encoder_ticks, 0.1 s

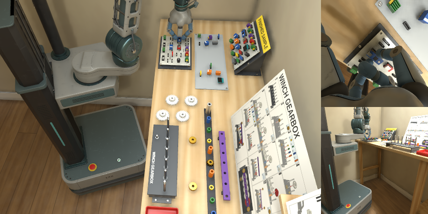R joints 16 -41 7 119 0 54 135, 509 89 845, 0 0 -100, -35 -94 0, 85, tips 0 -127 135, 18 0 158, 0 -23 105, -17 0 158. Torso joints 478. Base. Camera 114 -912 1725, 17 57 -81, 96 -29 -1
2233,1577,2123,3406,2047,2661,3588,85,0,-127,135,18,0,158,0,-23,105,-17,0,158,478,0,0,2048

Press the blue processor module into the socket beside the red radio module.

2233,1577,2124,3406,2047,2659,3588,85,0,-127,135,17,0,158,0,-23,105,-17,0,158,478,0,0,2048
